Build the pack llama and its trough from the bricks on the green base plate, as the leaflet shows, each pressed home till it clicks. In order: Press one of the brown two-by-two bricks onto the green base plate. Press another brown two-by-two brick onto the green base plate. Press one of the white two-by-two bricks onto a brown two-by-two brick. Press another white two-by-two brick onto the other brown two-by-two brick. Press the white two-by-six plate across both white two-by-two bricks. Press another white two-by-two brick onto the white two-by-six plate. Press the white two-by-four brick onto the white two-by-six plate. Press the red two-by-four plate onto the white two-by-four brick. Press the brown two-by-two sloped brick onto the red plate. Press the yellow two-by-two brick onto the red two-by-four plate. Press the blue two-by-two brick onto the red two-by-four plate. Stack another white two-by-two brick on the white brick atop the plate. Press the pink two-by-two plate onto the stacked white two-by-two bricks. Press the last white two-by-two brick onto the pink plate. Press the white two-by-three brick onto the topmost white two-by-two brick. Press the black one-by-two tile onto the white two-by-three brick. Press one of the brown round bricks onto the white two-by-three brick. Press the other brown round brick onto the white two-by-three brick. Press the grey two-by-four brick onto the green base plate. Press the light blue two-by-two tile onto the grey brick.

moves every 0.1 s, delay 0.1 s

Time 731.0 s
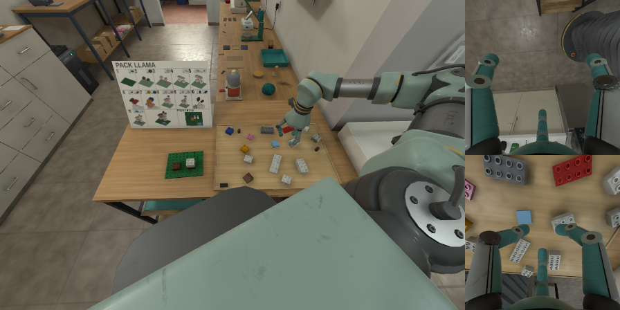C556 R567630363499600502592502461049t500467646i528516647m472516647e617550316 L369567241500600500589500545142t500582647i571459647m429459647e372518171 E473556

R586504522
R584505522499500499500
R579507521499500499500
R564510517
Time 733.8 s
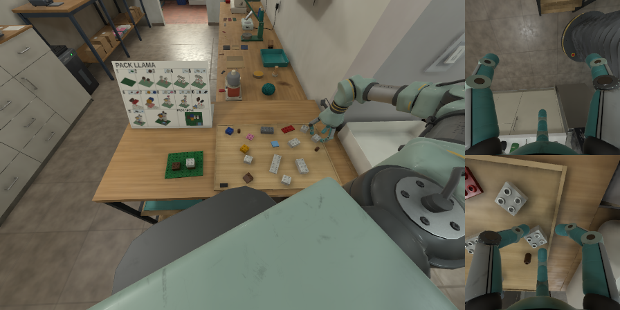C556 R603641373500600500592500461049t500467646i528516647m472516647e620552311 L369567241500600500589500545142t500582647i571459647m429459647e372517171 E473556

hold
hold
hold
Rt500503501i496498500m504498500
Rt500511501i491495500m510495500
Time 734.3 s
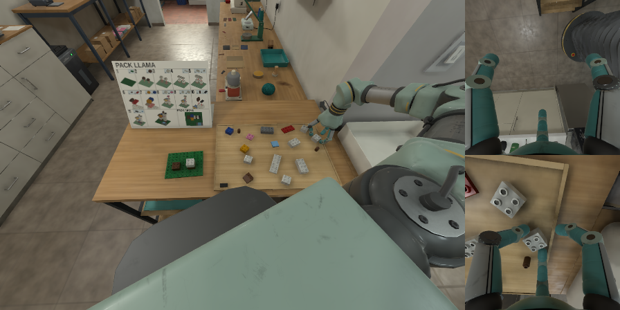C556 R603642373500600500592500461049t500467646i528516647m472516647e620552312 L369567241500600500589500545142t500582647i571459647m429459647e372518171 E473556

Rt500501500i498499499m503499499
Rt500508497i489494496m511493496
Rt500501500i496498500m500499500
Rt500510497i491495497m509494497
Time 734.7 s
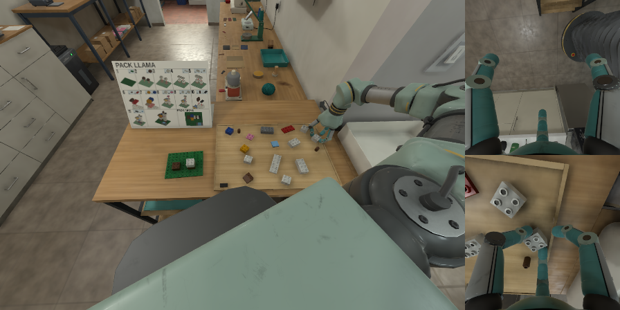C556 R603642373500600500592500461034t500473646i520512645m479513645e620552312 L369567241500600500589500545142t500582647i571459647m429459647e372518171 E473556

Rt500516495i486492494m516489493
Rt500520491i481489488m524485486
R500498499i485491491m521483487
R500493499t500518492i491495495m518481487
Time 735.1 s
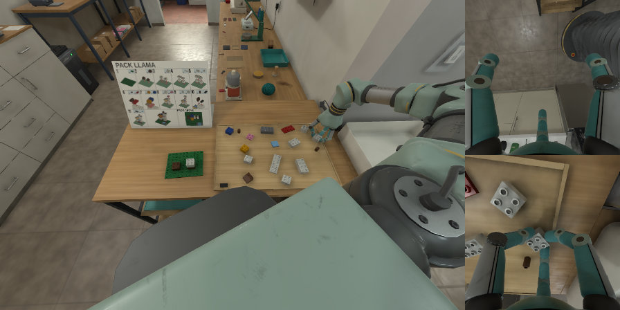C556 R603642373500600500592500461021t500477646i509505640m484516645e620552312 L369567241500600500589500545142t500582647i571459647m429459647e372518171 E473556

R498487498t500515494i495498498m513482491
R487478496500498500500t500511496i499501501m508484494
R472473493500496500500i499501501
R451472489500492500500t500511496i500502501m507484495
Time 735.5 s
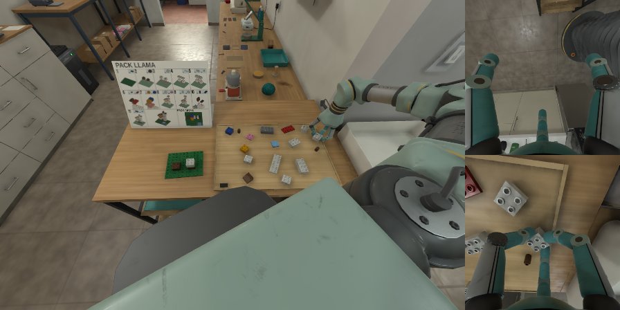C556 R602639373500600500592500462022t500477646i510505641m483515646e621552310 L369567241500600500589500545142t500582647i571459647m429459647e372517171 E473556

R434474484500488500500t500510496m507485495
R421476482500485500500m506485495
R415478479499484500500t500510497i501499500m507487495
R413479479499484500500i501499500e477493531
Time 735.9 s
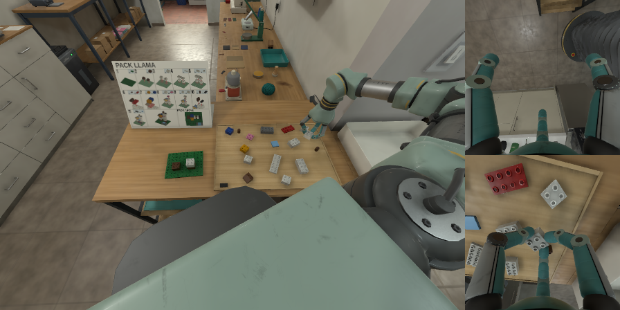C556 R586632369500600500596500471023t500476646i509507642m481514646e620551312 L368567241500600500589500545142t500582647i571459647m429459647e372517171 E473556

R412480478500484500500e470490536 Le500499501
R413479479500484501500t500510496i501500500m507488495
R413480478500484501500t500509497i502501501m506488496
R413479478500484501500m505489496
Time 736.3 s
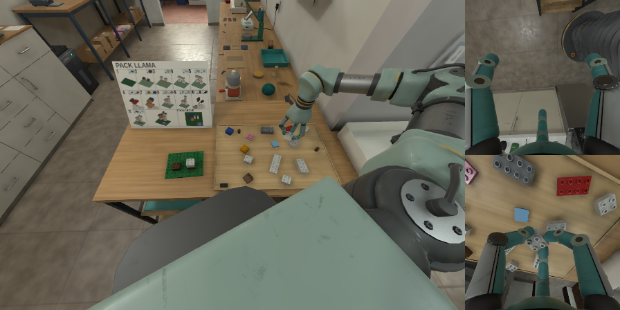C556 R556625363500600500599500489024t500476647i510506642m481514646e610548324 L369568241500600500589500545142t500582647i571459647m429459647e372517171 E473556

R412479478500484500500t500508497i502501501
R412479478500484500500
R412480478499484500500m506490496
R413482478499483501500e426487539
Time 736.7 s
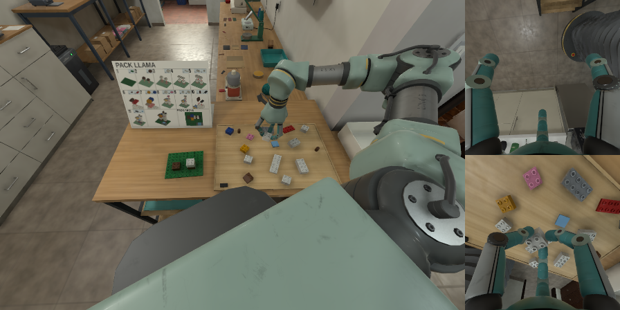C556 R530619357501600500600499506026t500476647i512507643m480513646e593545338 L369567241500600500589500545142t500582647i571459647m429459647e373517171 E473556

R412484478499483501500
R412487479500484501500t500510496i499500499m508489495
R412492478500484500500
R412498478500484500500i498499499
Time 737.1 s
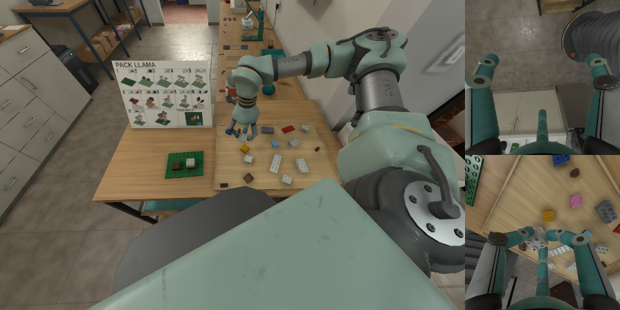C556 R507615351500600500598500521026t500476647i512507643m480513646e576541346 L369567241500600500589500545142t500582647i571459647m429459647e373517170 E473556

R412505478500484500500t500510496m509488495
R412512478500484501500t500511496
R414518479500484501500i499499500
R416525479500484501500
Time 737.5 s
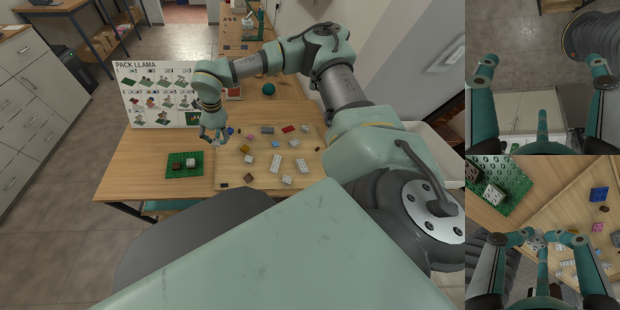C556 R480616345501600500593499537024t500476647i510506642m480513646e549542351 L369568240500600500589500545142t500582647i571459647m429459647e373517170 E473556

R417529479500484501500
R420533480500484501500
R426534481500485501500t500509496i501501500m508489495
R441531485i502501501
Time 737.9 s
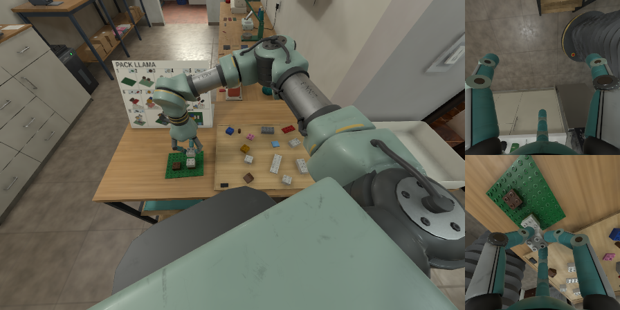C556 R452626339501600499584499553024t500476647i510506642m480513646e516549346 L369568240500600500589500545142t500582647i571459647m429459647e373517170 E473556

R459527489t500508497m507490496
R478518494t500509496m508489495
Rt500511496i499499499m510488494
R498503499i498499499
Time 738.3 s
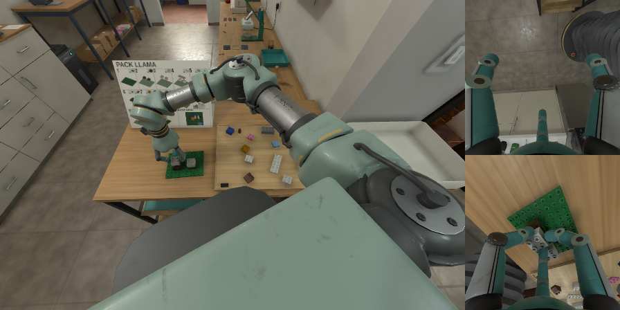C556 R439634336501600499581500559025t500476647i511506643m480513646e506555342 L369568240500600500589500545142t500582647i571459647m429459647e374517171 E473556

R500500499501500501500
hold
hold
hold
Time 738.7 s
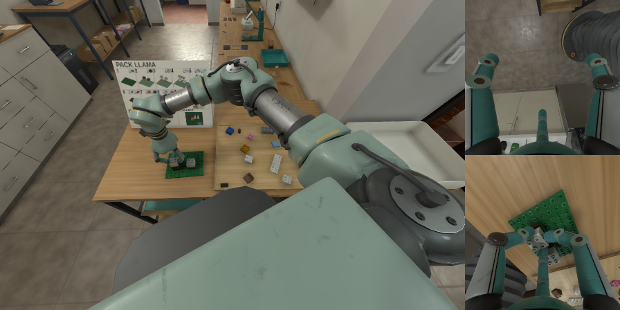C556 R438634335500600500581500559023t500476647i510505642m480513646e506555342 L369567240500600500589500545142t500582647i571459647m429459647e373517170 E473556

Rt500510496
hold
R503498501
Ri501501500m509488495
R503498501
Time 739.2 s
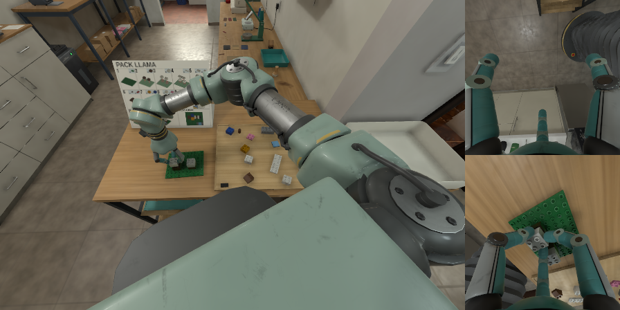C556 R438634335500600500581500559023t500476647i510505642m480513646e506555342 L369567240500600500589500545142t500582647i571459647m429459647e373517171 E473556

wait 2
Rt500511496i499499500m510487494
Rm511487494
Ri498499499
Rm510487494
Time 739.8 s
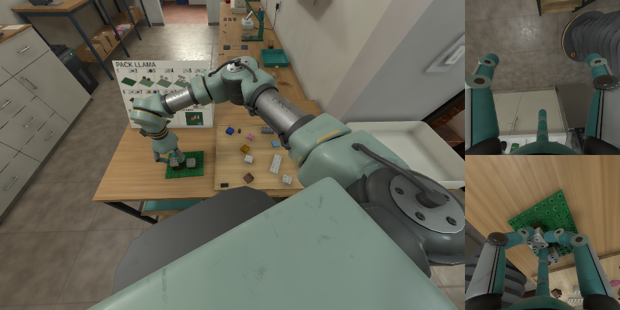C556 R439634336500600500581500559023t500476647i510506642m480513646e506555342 L369568240500600500589500545142t500582647i571459647m429459647e373517171 E473556

Ri500500499
Rt500510496i501500501m509488495
hold
hold
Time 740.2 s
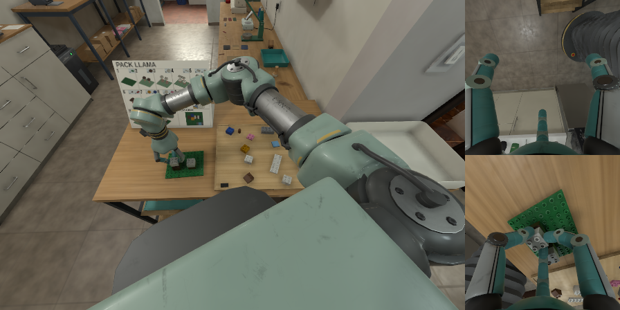C556 R439634336500600500581500559024t500476647i510506642m480513646e506555342 L369568240500600500589500545142t500582647i571459647m429459647e373517171 E473556

R502500499497502500500
R502502498495504501500
R502504498494505501500i500501500m508488495
R502505498495505501500t500509496i501501500
R502505499m508489495
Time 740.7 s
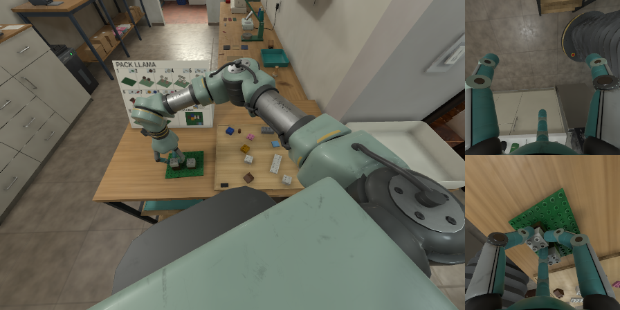C556 R439635335500600496583503556024t500476647i510506642m480513646e507557342 L369568240500600500589500545142t500582647i571459647m429459647e373517171 E473556

R502504499
R502503500t500510496i499500499m509488494
Rt500512495i497498498m511486493
R502501500t500513495i496498498m512485492
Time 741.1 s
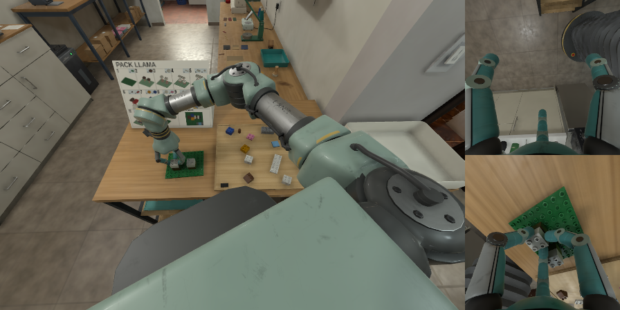C556 R439637335499600494584504554024t500476646i511506642m480513646e507558342 L369568240500600500589500545142t500582647i571459647m429459647e373517170 E473556

R502501499m513485492
Rm512485493
Ri499500500
hold
hold
Rt500512495m510485493
Ri500501500
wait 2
R502500500
Rt500513495i498498499m511485493
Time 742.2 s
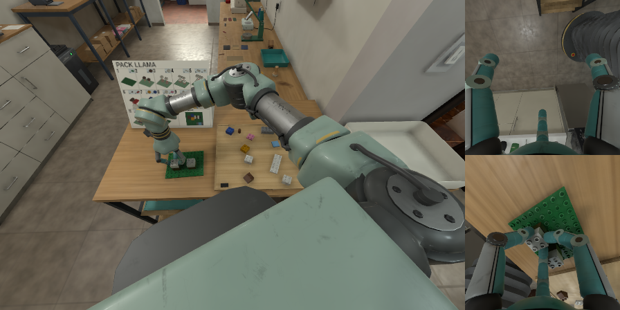C556 R439637335499600494584504554022t500476646i509506641m481513646e507558342 L369568241500600500589500545142t500582647i571459647m429459647e373517171 E473556

R503500501500501500500
hold
R502500500i499500500
R502501499i500501500m510485493
R501504499
R501507499
R502510499
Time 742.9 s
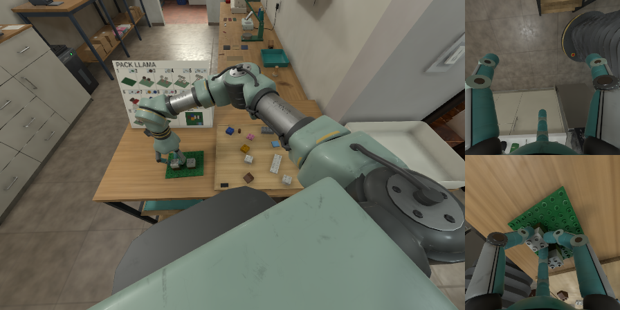C556 R439637336499600494584504554023t500476646i509506641m481513646e508559342 L369567241500600500589500545142t500582647i571459647m429459647e373517171 E473556

R502512499
R502512499t500513495i498499499m511483493
Rt500514494i497498498m512482492
R502506500t500515494i495496497m517488492
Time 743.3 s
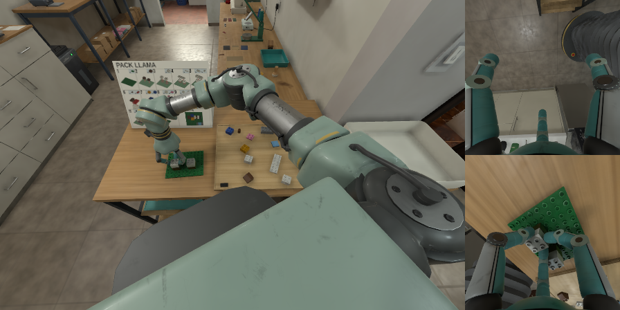C556 R439638336499600493584505554022t500477646i508506641m481513645e507560343 L369568241500600500589500545142t500582647i571459647m429459647e373517171 E473556

R502502499
R502500499t500516494i495496497m518487492
hold
Rt500515494i494496496m515484492
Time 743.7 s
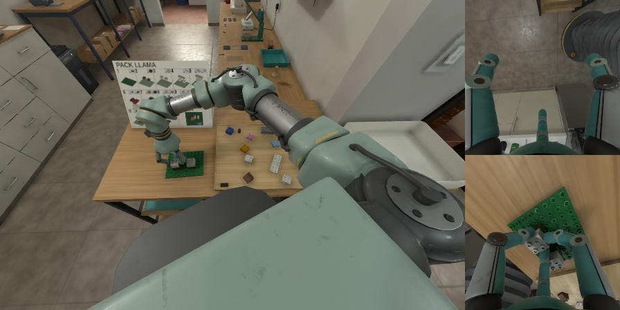C556 R439638336499600493584504554021t500478646i509506641m483516645e507559342 L369568241500600500589500545142t500582647i571459647m429459647e373517171 E473556

Rt500514494m514484492
R502501500t500513494i495498497m512485493
Rt500512495i496498498m511485494
Ri497499498m510486494
R502501500t500512496
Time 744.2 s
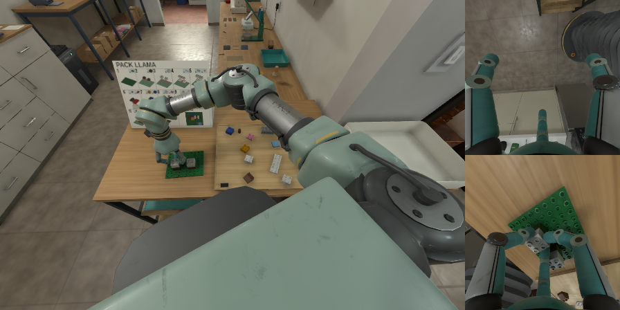C556 R439638335499600493584504554022t500477646i509506641m483515645e507559342 L369567241500600500589500545142t500582647i571459647m429459647e373517171 E473556

Rt500511496i497499499m510486495
Rm509486495
hold
Ri497500499m509486495
Rt500510496i498500499m508486495
hold
Ri499500499m507487495
Rt500509497m507487496
hold
Rt500510496i498500499m508486495
R502498499
R502496499
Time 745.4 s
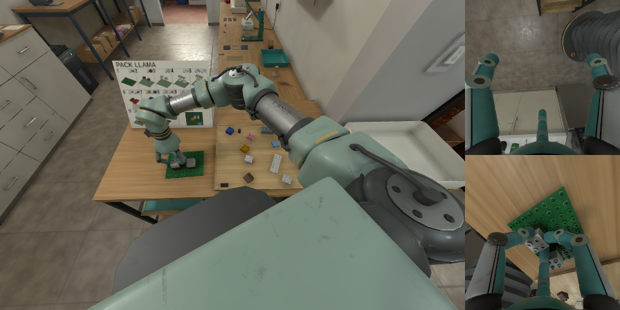C556 R439638336499600494584504554023t500476646i509506641m482515645e507559342 L369567241500600500589500545142t500582647i571459647m429459647e373517171 E473556

R502495499500503500500
R503495499500506500500
R502496499500506500500
R502498499
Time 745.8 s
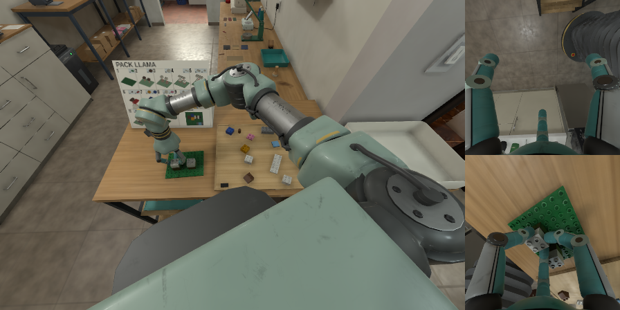C556 R439637335499600493586504551023t500476646i509507641m481514646e508558342 L369568240500600500589500545142t500582647i571459647m429459647e374517170 E473556

hold
R501501499
hold
R502502499
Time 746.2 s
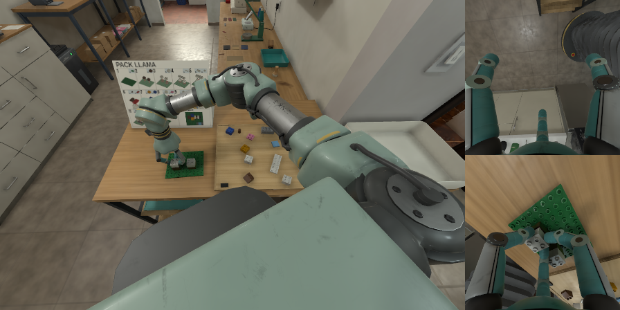C556 R439637335499600494587504549023t500476646i509507641m481514646e508559342 L369567240500600500589500545142t500582647i571459647m429459647e373517171 E473556

hold
R502501499
hold
hold
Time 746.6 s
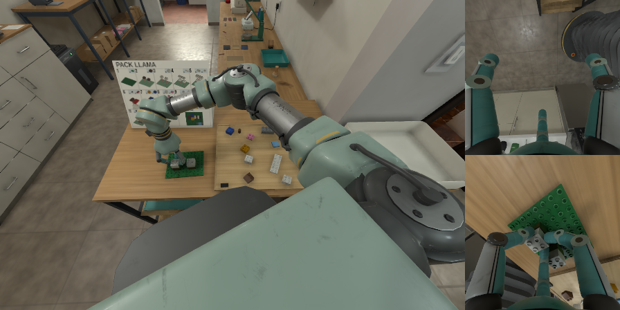C556 R439638335499600494587504549023t500476646i509507641m481514646e508559342 L369567240500600500589500545142t500582647i571459647m429459647e373517171 E473556

hold
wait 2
R501503499
R501507499
R502510499
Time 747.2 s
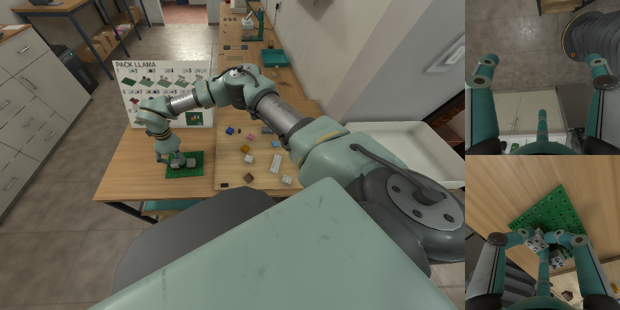C556 R439638335499600493587504549023t500477646i509507641m482514646e508559342 L369567241500600500589500545142t500582647i571459647m429459647e373517171 E473556

R502511499
R502511499t501511496i498498499m509485494
R502507500
R502504500t501512496i497497498m510484494
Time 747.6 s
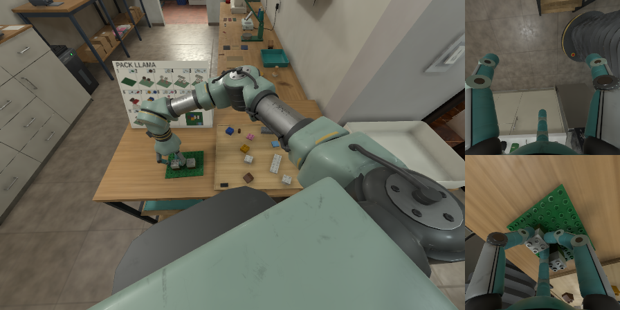C556 R439639336499600493587504549022t500477646i509506641m482514645e507560342 L369568241500600500589500545142t500582647i571459647m429459647e373517171 E473556

R502499500t501513495m511483493
R502498499t501513495i496497498
Rt501513495
Rt501513495
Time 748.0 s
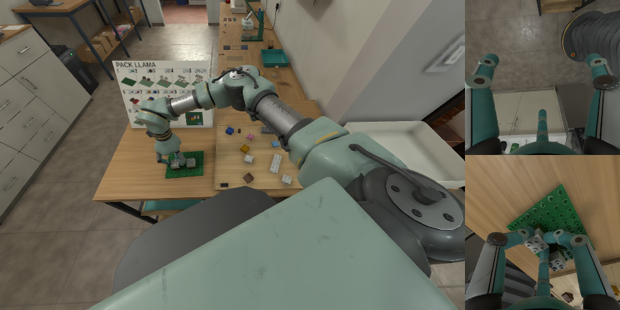C556 R439639335499600493587504549022t500477646i508506641m482514645e508560342 L369568241500600500589500545142t500582647i571459647m429459647e373517171 E473556

Rt501513495i497498498
R501499499t501512495m510484493
hold
Rt501512495i498498498m509484494
Rt501512495
Rt501509497i498499499m507488496
R502498500t500503499i499500500m503496499
Rt500499500i501501500m499500500
R502497500t500498500i502501500m498501500
R501495499t500497499i503502500m497501499
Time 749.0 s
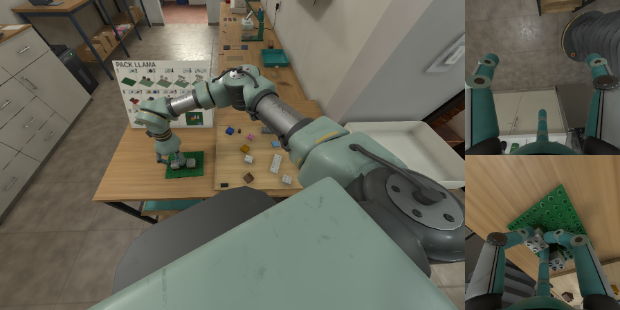C556 R439639335499600493587504549025t500475647i509506641m481515646e508560342 L369567240500600500589500545142t500582647i571459647m429459647e373517171 E473556

R501488499t500496500i504502501m497502500
R501481499t500494500i512506503m493502500
R502476500t500496500i513507504m494501501
R502477499t500498500i512506504m496499501
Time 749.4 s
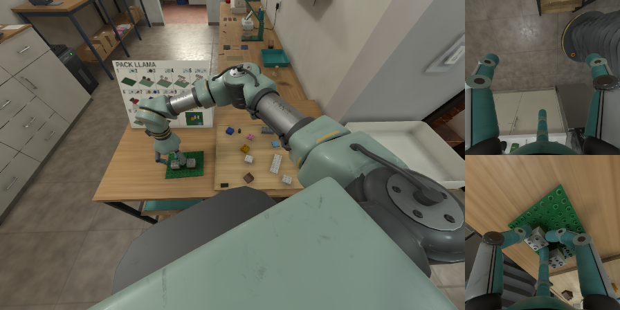C556 R439636335499600494587504549036t500470647i516510643m476517646e508557343 L369567240500600500589500545142t500582647i571459647m429459647e373517170 E473556

R501482499i508504503
hold
hold
Ri501501500
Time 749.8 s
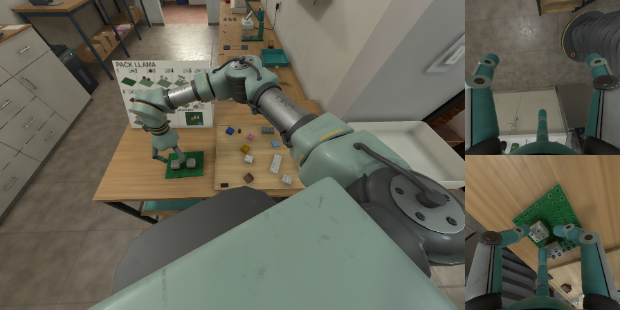C556 R439631335499600494587504549046t500469646i526515647m473516646e508554343 L369567240500600500589500545142t500582647i571459647m429459647e373517171 E473556

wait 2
Rt500498501i503502501m497501501
Rt500486504i513507504m487507504
Rt500471504i528516504m472516504
Rt500458501i538522500m466520501
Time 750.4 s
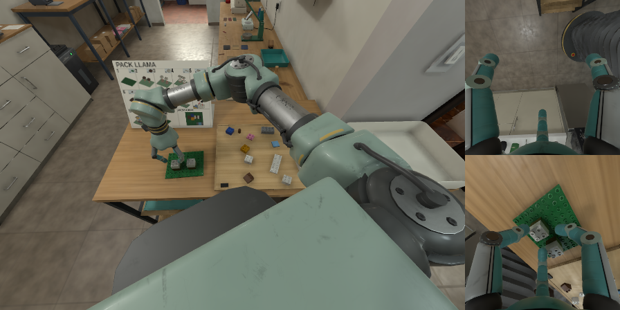C556 R439631335499600494587504549061t500461649i533519649m467519649e508554343 L369567240500600500589500545142t500582647i571459647m429459647e373517171 E473556

Rt500465497i533519496m468519496
Rm479512495
Rt500488497
Rt500494498
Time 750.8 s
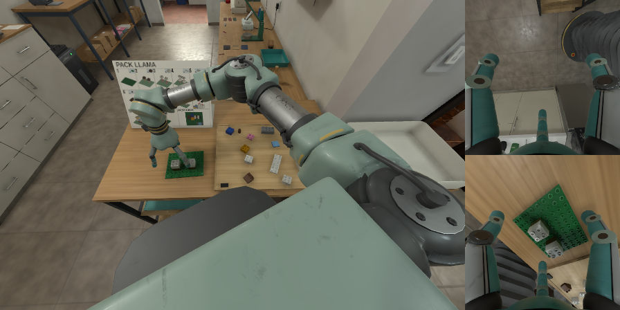C556 R439631335499600494587504549142t500422648i569540647m432540647e508554343 L369567240500600500589500545142t500582647i571459647m429459647e373517170 E473556

Rm498501500
R502499500
R502496500t500510500i493496500m508495500
R502490500t500514500i489494500m511494500
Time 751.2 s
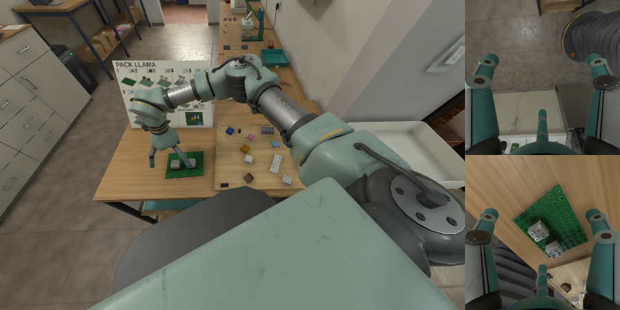C556 R439631335499600494587504549142t500417646i570541647m429541647e508554343 L369567240500600500589500545142t500582647i571459647m429459647e373517171 E473556

R505484500500503500500i490494500m510494500
R512480499500508500500t500509500i491495500m509495500
R521483499500517500500t500506500i490494500m510494500
R529489500500527500500t500505500i490494500m510494500
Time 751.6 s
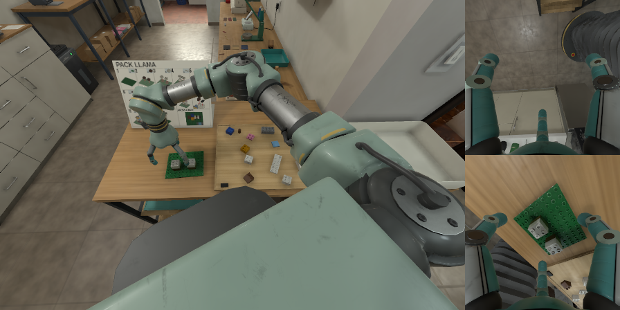C556 R441627335499600494589504546118t500433647i558533647m442534647e511551344 L369568240500600500589500545142t500582647i571459647m429459647e374517170 E473556

R535496500501535500500t500505500i490494500m509495500
R537500500501540500500t500507500i490494500m510494500e536512511
R538502500501541500500t500508500i490494500m510494500e537513510
R538502500500542500500t500508500i490494499m510494500
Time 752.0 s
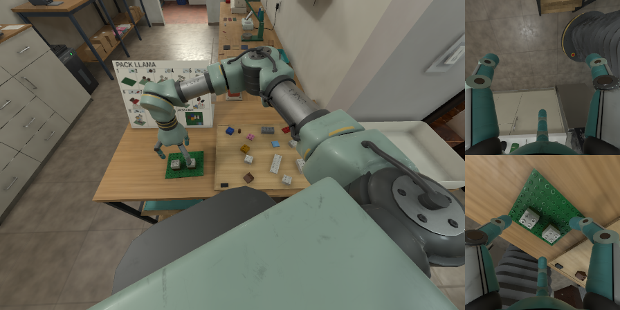C556 R449625335497600495598504518098t500439647i547527647m452528647e519552347 L369568240500600500589500545142t500582647i571459647m429459647e373517171 E473556

R538503500500542500500t500508500i490494494m510494495
R538503500500543499500t500508500i489494490m510494491
R538503500500543499500t500509500i495497494m508496491
R538503499500543499500t500511495i496498494
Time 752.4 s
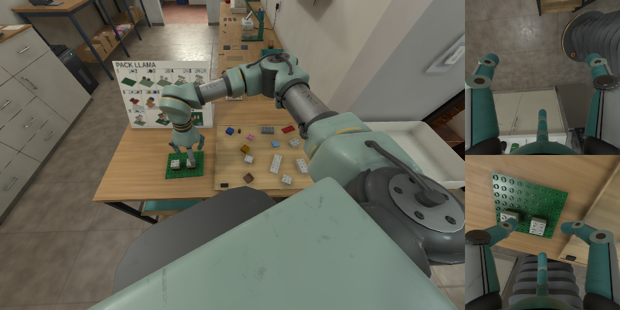C556 R461627336495600497595504469068t500450647i532519640m467519641e534557350 L369568240500600500589500545142t500582647i571459647m429459647e373517170 E473556

R538503500500543499500t500512492i498499496m503499496
R538503500500542499500t500511489
R538503500500542499500t500507498i495497497m506496496
R538503500500542499500t500499502i500500499m500500499
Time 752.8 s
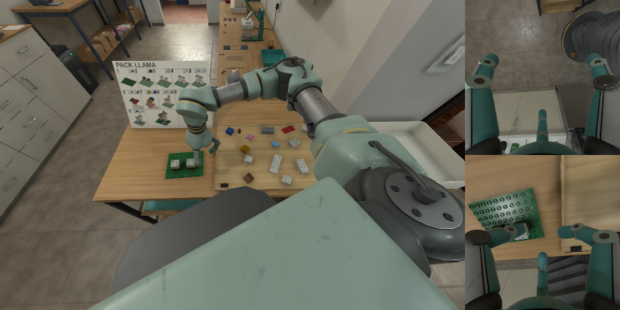C556 R471628336495600499576503436054t500463639i530517635m471517636e542559350 L369568240500600500589500545142t500582647i571459647m429459647e373517170 E473556

R538503500500543499500t500500499
R538503500500543499500t500503497i497499499m502499499
R538503500500543500500t500508496i491495496m509495496
R538503500500543500500t500501497i501500500m499500500
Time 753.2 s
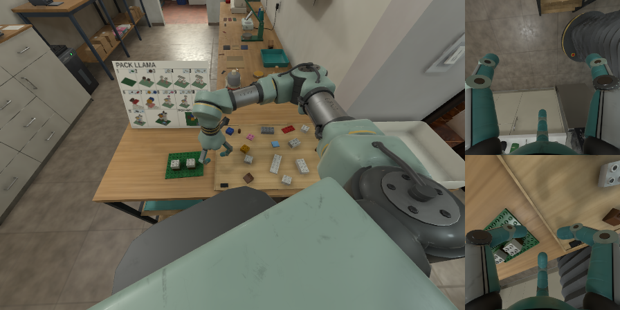C556 R482629336496600501542502409051t500465638i529516634m472517635e552563350 L369568240500600500589500545142t500582647i571459647m429459647e373517170 E473556

R538503500500542500500
R538503500500542499500i506503503
R538503500499542499500m497502501
R538503500499543499500
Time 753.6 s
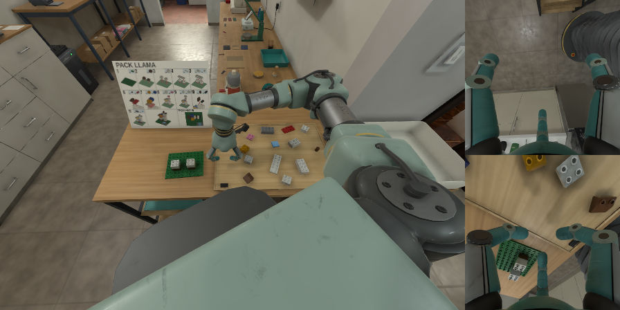C556 R494630336497600502493502400050t500466635i529516635m472516634e566567347 L369568240500600500589500545142t500582647i571459647m429459647e373518170 E473556

R538503500499543500500
R538503500499543500500
R538503500499542500500
R538503500500542499500
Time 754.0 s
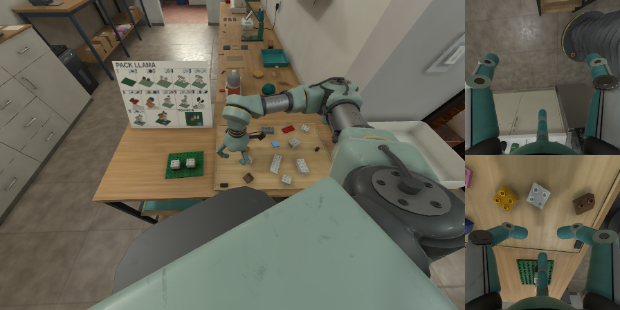C556 R504631336499600502456501410051t500466635i529517635m471517635e574570344 L369568240500600500589500545142t500582647i571459647m429459647e373518171 E473556

R538503500499542499500
R538503500500542499500
R538503501499542500500
R538503500500542500500
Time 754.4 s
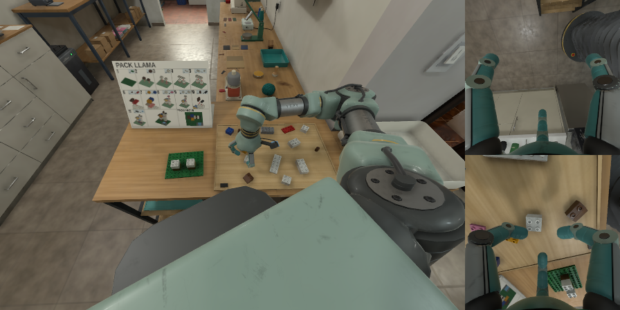C556 R515633336500600502422501438051t500466635i529517635m471517635e585572339 L369568241500600500589500545142t500582647i571459647m429459647e373518171 E473556

R538503500499543500500
R538503500500543500500
R538503500500543500500
R538504500500542501500
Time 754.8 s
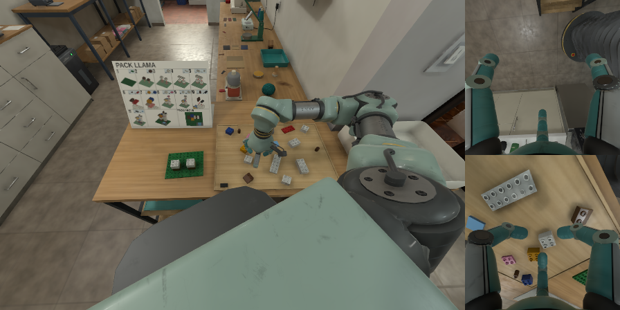C556 R527634337501600501401501483052t500466635i529517635m471517635e598572331 L369568241500600500589500545142t500582647i571459647m429459647e373517171 E473556

R538504500500541501500
R538505500499540501500
R535507500499532500500
R532511500500521500500
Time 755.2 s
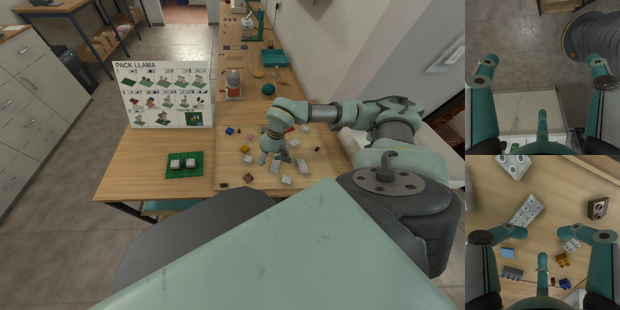C556 R537635337500600500402500520052t500466635i529517635m471517635e606571325 L369568241500600500589500545142t500582647i571459647m429459647e373517171 E473556

R524511500500511500500
R516508500
hold
hold
